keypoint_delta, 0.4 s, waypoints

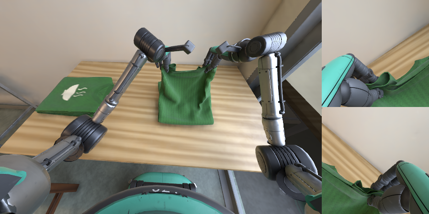R 204 290 432, -16 96 21, -18 -24 95, 0, tips 15 39 126, 21 53 126, 2 50 126, -12 47 121, -27 48 109. L 27 289 437, 15 97 22, -14 24 -96, 0, tips 15 -40 125, 22 -52 126, 4 -51 126, -13 -47 121, -28 -49 110. Base. Head 3 46. Camera 1280, -1 80 60, 100 1 0

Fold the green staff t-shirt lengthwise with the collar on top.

R500500500500500500500500500t504533485i498482492m503490495r500500500l500501500 L500500500t506457474i496527486m501514492l500499500 B500500500
